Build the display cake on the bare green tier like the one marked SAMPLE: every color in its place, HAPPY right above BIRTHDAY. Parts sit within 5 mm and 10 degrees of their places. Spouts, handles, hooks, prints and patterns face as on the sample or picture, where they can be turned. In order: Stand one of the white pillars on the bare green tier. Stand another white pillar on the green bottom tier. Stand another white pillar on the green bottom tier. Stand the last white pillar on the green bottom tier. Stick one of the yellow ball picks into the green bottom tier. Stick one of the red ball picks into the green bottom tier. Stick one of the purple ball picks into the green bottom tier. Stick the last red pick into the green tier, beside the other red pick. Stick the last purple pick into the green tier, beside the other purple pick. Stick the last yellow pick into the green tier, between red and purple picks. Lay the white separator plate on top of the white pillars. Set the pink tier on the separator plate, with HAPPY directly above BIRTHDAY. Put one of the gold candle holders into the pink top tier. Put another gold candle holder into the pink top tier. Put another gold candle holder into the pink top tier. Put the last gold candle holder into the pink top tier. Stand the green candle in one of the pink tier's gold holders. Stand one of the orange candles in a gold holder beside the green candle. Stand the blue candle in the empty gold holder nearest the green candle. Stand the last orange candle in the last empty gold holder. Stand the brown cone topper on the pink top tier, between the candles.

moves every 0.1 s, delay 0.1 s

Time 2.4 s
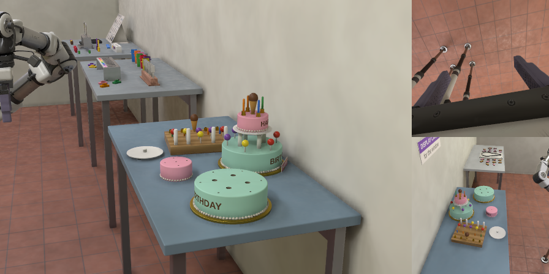C518 R375598575501600500534500406110e387573657

hold
B503500500
B511499499
B523497498
B535495497
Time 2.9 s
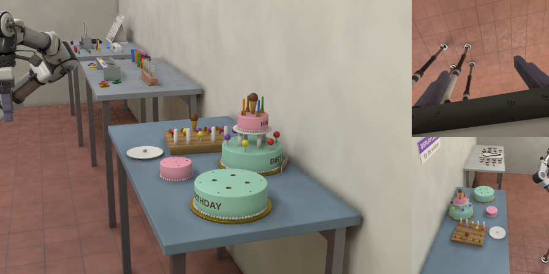C518 R377597575501600500534499406110e389573657

B546494497
B554493496
B562492495
B567491495
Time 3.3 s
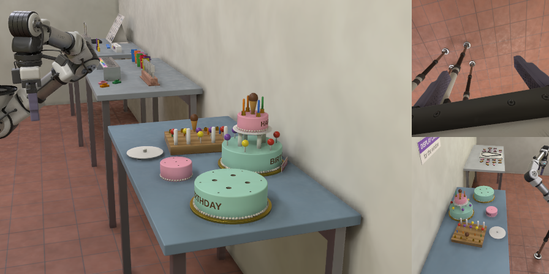C518 R395597578501600500533499406110e405573660

B571491495
B572491495
B572491494
B569491495
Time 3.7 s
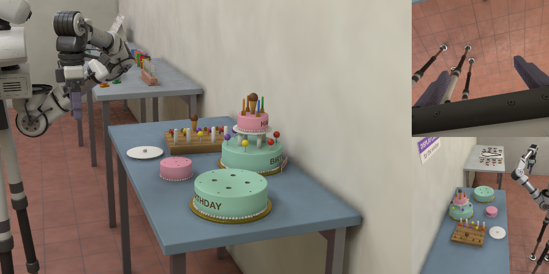C518 R422597582501600500532500405110e433573663

B564492495
B556493496
B548494496
B538495497
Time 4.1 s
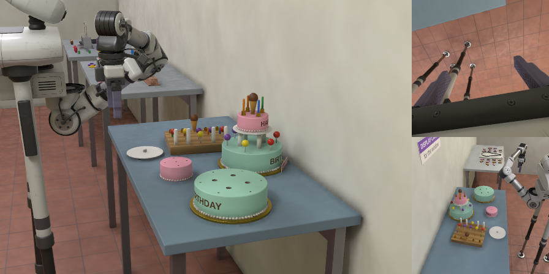C518 R446598585501600500531500405110e459573667

B528496498
B516498499
hold
hold
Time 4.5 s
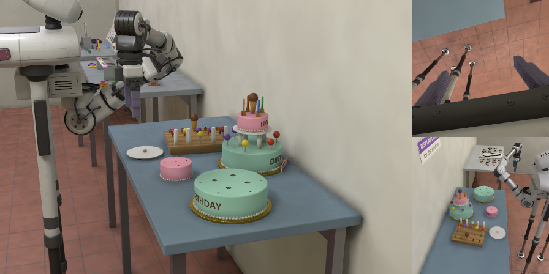C518 R456598587500600500530500405110e471573668

hold
hold
hold
hold
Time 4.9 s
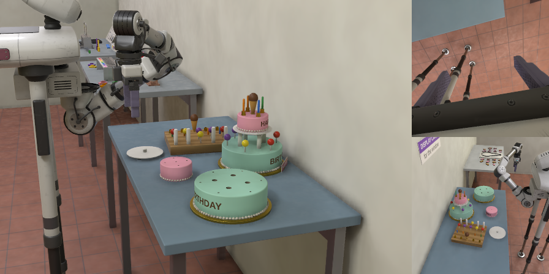C518 R455598587501600500530500405110e471573668

hold
R502502510500499500460e505507507
R504503522500498500460e508510518
R507506536500496500460e508512533
R509508545500495500500
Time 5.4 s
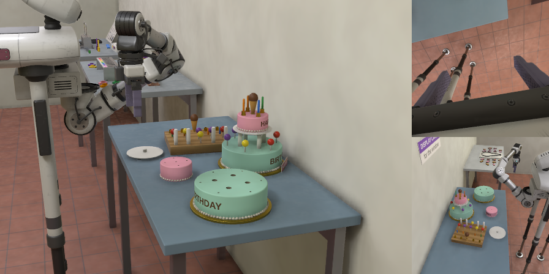C518 R456598592501600500532499405110e473575671

R510511552500494500460
R511511555500494501460
R511512557501494501460
R510512557501494501463
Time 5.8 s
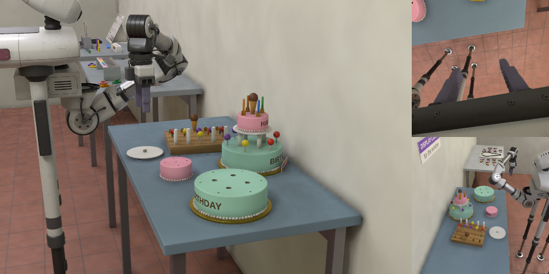C518 R460603613501600499540499408057e474581691

R510512557501494500500e487516557
R511512557500494500500e476509561
R511512557501494500500e466504562
R511512557501494500500e458502560
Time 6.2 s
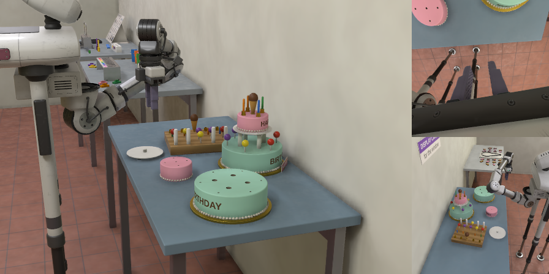C518 R464608635501600499547499412028e469587714

R511512557501494500500e453502556
R511511556500493500500e451504551
R510512556500493500500e448505546
R511512556500494500500e445504540
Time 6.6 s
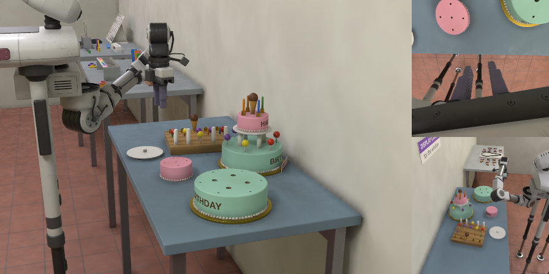C518 R468612658501600500555499416028e451589737

R511512557500494500500e444504534
R511512557500494500500e445502527
R511512557501494500500e451505522
R511512556501494500500e454503516
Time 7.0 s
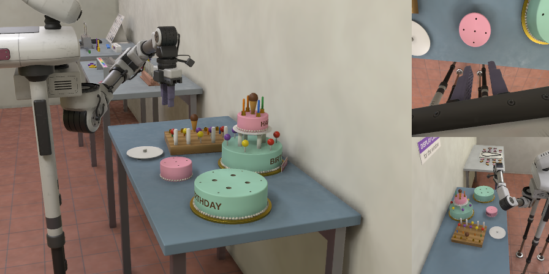C518 R472617681500600499562499421028e429591751

R511512556500493500500e457505513
R511512556500493500500e458499508
R510512556501494500500e465503507
R510512556501494500500e473507506
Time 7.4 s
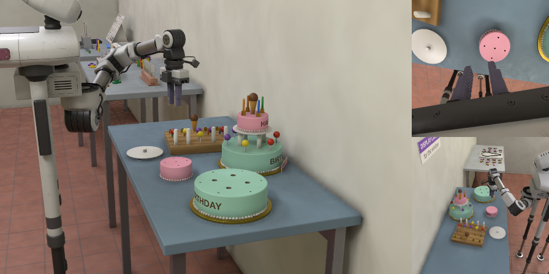C518 R476622703500600499568500427028e411593757

R511512557500494500500e475502503
R511513557500494500500e478500501
R511513554501494500500
R510514549501494500500
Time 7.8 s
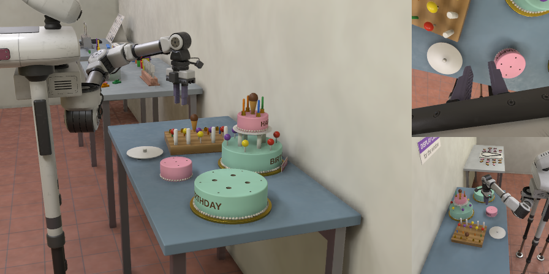C518 R480627726500600499574500433028e401594758

R508514540501495500500
R505513529
R503508515
R502504505500499499500
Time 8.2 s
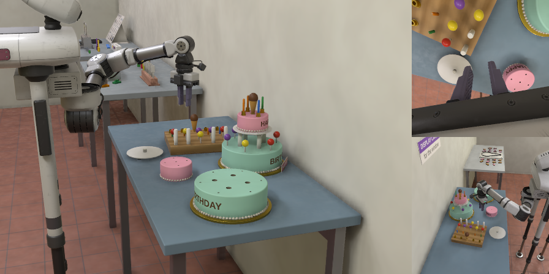C518 R482632741500600500578500437028e399598760

hold
hold
hold
R500500500
R500504501
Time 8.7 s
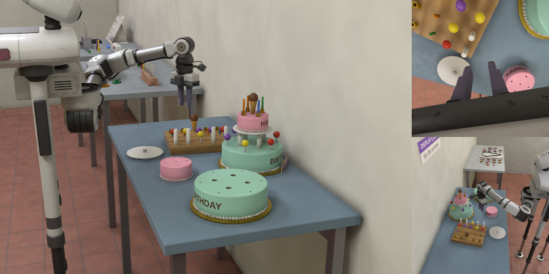C518 R483633741500600500578500438028e398599760

R501512504
R503523507e497503501
R504533510e494499500
R503540512e495504501
